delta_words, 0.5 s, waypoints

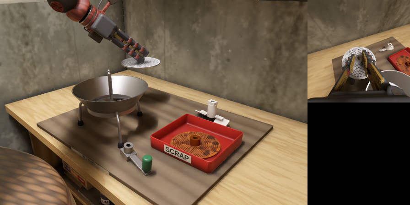R -54 207 866, 69 65 33, 43 0 -90, 26. Camera 405, -1 40 91, 100 2 0

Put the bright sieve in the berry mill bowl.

R left 46 up 54 near 95 ccw 6 close 12
